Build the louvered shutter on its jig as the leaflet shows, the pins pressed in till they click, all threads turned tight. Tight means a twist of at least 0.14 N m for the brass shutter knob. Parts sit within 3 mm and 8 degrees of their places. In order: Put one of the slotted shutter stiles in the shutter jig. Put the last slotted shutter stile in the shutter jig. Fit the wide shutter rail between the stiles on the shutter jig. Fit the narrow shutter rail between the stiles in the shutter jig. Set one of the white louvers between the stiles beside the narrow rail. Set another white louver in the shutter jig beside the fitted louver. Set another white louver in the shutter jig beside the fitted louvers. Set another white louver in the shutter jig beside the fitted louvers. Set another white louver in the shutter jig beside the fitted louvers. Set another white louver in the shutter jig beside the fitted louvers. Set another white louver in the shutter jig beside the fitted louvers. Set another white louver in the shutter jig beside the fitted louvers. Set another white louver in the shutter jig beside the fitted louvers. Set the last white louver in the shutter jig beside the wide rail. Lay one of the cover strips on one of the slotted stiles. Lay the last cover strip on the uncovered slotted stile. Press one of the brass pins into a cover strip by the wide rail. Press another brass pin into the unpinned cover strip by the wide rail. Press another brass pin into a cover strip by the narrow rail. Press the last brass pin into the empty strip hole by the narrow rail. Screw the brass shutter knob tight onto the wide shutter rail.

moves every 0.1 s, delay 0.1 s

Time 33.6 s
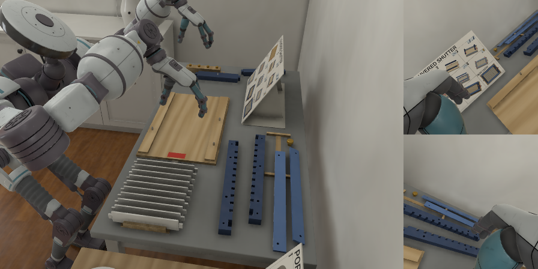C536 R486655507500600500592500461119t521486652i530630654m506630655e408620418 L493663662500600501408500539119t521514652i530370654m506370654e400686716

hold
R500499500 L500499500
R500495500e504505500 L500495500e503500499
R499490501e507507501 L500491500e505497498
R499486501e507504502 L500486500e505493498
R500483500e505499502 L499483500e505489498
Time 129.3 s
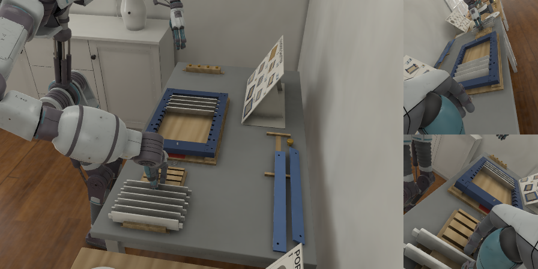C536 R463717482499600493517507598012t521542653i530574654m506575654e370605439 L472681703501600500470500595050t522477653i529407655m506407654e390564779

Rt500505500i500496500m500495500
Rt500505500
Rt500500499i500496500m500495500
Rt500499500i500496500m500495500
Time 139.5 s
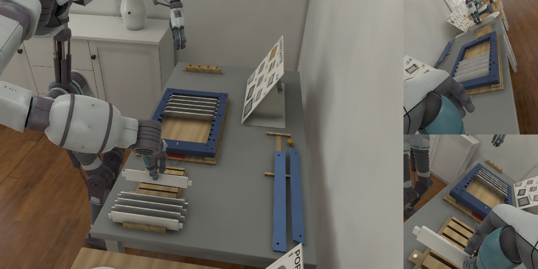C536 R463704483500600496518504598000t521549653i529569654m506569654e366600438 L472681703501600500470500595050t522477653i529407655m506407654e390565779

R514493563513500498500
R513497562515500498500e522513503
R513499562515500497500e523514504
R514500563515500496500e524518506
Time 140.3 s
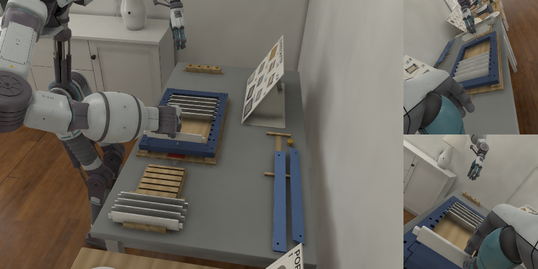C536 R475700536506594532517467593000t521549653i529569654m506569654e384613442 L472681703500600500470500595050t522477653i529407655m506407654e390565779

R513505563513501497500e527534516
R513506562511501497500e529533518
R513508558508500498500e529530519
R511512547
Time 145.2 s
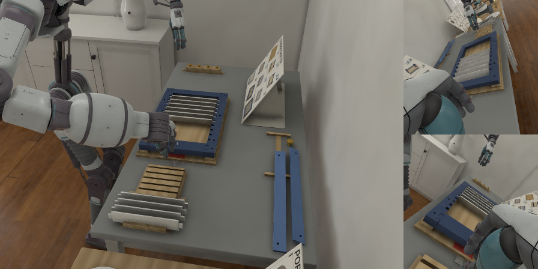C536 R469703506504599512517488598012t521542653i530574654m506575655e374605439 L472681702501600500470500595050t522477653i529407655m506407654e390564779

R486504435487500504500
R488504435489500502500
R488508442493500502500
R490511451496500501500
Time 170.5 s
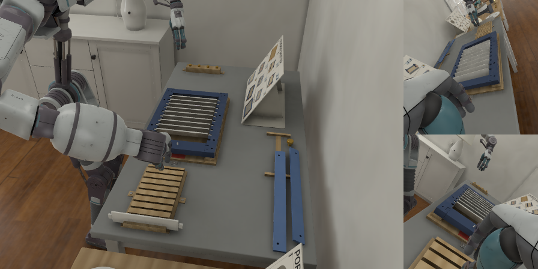C536 R466703490504598517516483597012t521541653i529574655m506575654e368605439 L472681703501600500470500595050t522477653i529407655m506407654e390564779

R488501437486501503500
R488502436487501503500
R488504438490500503500
R489508444493500502500
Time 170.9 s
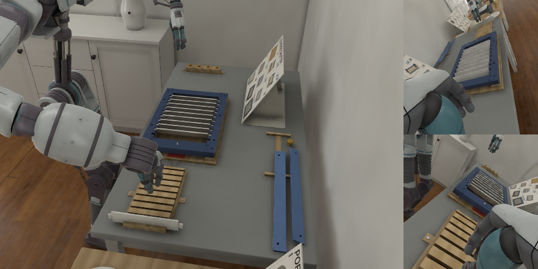C536 R460704463500600499517501598013t521541653i529575655m506575654e362600438 L472681703501600500470500595050t522477653i529407655m506407654e390564779

R491512454496500501500
R494518472
R498522489498500500500
R500525499
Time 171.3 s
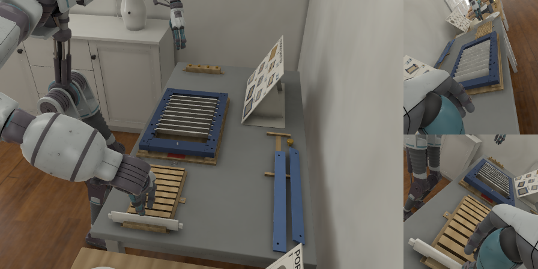C536 R456709447499600495518505598013t521541653i529575655m506575654e361600438 L472681702501600500470500595050t522477653i529407655m506407654e390564779

R500523500
R500515500
hold
hold
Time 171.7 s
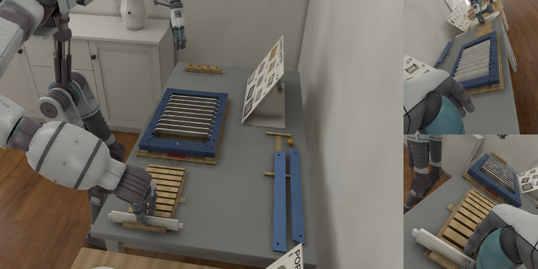C536 R456717446499600493518507598013t521541653i529575655m506575654e364604439 L472681703501600500470500595050t522477653i529407655m506407654e390564779

hold
Rt500502500i500498500m500498500
Rt500505500i500494500m500495500
hold
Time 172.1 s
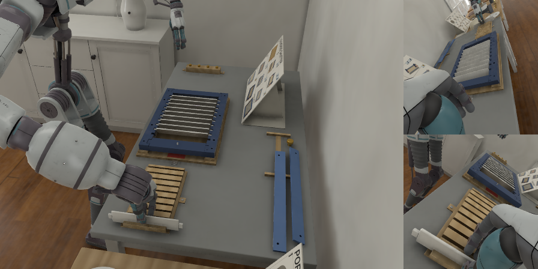C536 R456717447499600493518507598011t521542653i529574655m506574654e364604439 L472681703501600500470500595050t522477653i529407655m506407654e390564779

Rt500505500i500494500m500495500
Rt500499500i500494500m500495500
Rt500501500i500498500m500499500
Rt501512496i500493497m500497498
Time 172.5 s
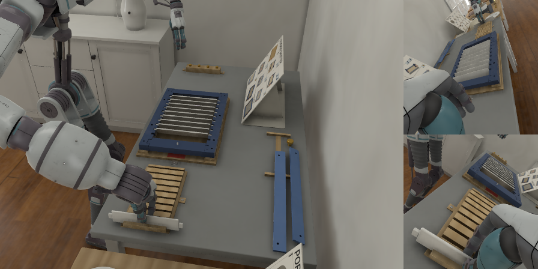C536 R456717446499600493518507598004t521544654i530568656m506568655e364604439 L472681703501600500470500595050t522477653i529407655m506407654e390564779

Rt503524491i500488494m500495497
R500498500t504531487i499482491m501492495
R500487500t504528488
R501474503i499481492m501491496
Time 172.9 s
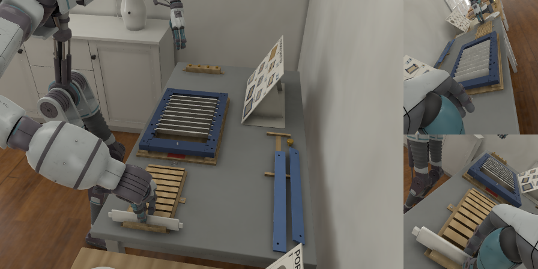C536 R456716446499600493518507598000t521547653i529567654m506568654e364603439 L472681703501600500470500595050t522477653i529407655m506407654e390564779

R503467513501500500500
R505469526503500500500t504527489
R509476542506500499500
R512484554509500499500e504498500
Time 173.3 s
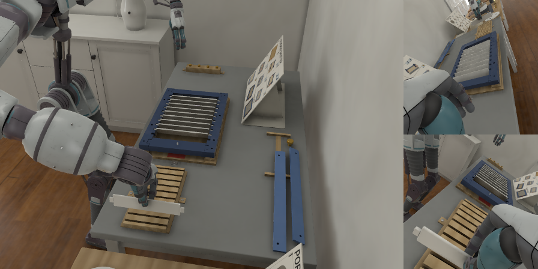C536 R458704454500600496518504598000t521548653i528568655m506568654e360599438 L472681703501600500470500595050t522477653i529407655m506407654e390564779

R513491559512500498500
R514494560514500497500
R512499561515500497500
R513499561515499497500
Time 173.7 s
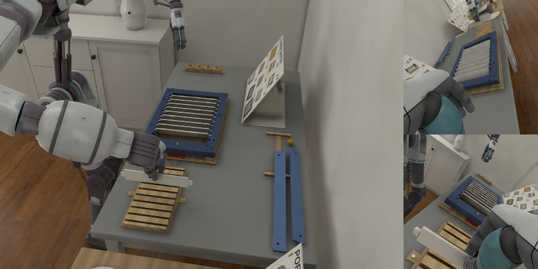C536 R464700479503599512517488598000t520548653i528568655m506568654e363600438 L472681703500600500470500595050t522477653i529407655m506407654e390565779

R514500561516499497500
R514501561516500497500e519518503
R513502561516500497500e520519504
R513502560515500497500e520521505
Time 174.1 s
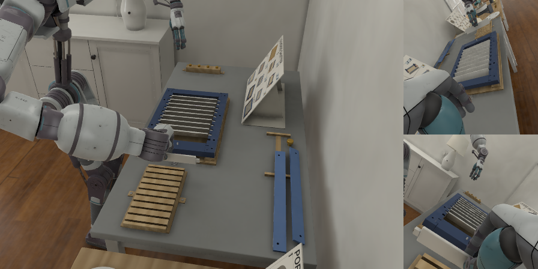C536 R470700505507594532516467593000t520548653i528568655m506568654e369607439 L472681703500600500470500595050t522477653i529407655m506407654e390565779

R513503561514500497500
R513505561513500498500
R512508557510500498500
R512510551506500498500e522524510
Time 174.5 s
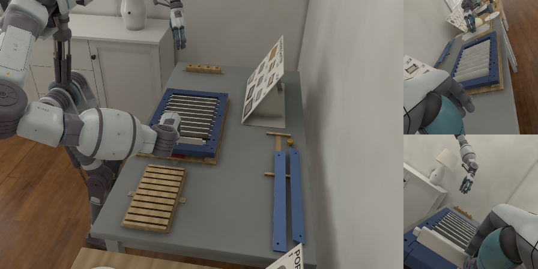C536 R475701530509586549514450585000t520548653i528568655m506568654e378617442 L472681703501600500470500595050t522477653i529407655m506407654e390564779

R508514537e518518509
R505515522e513514507
R501512509e505509504
Re501504501
